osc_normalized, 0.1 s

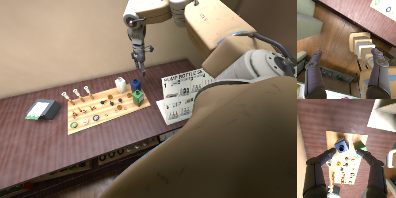R 468 -429 1012, 1 -1 -100, -93 37 -1, 53, tips 0 -35 146, 0 34 146. L 355 312 1280, 0 0 -100, 0 -100 0, 126, tips 0 75 146, 0 -74 147. Base. Head -48 53. Camera 67 -56 1469, 40 -44 -80, -74 -67 0

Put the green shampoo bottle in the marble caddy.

[-0.034, 0.050, -0.007, -0.010, -0.037, -0.265, 0.15, 0.000, 0.000, 0.000, 0.000, 0.000, 0.000, 0.000, 0.000, 0.000, 0.000, 0.000, 0.000, -1.00, 0.000, 0.000, 0.000, 0.000, 0.000, 0.000, 0.000, 0.000, 0.000, 0.000, 0.000]
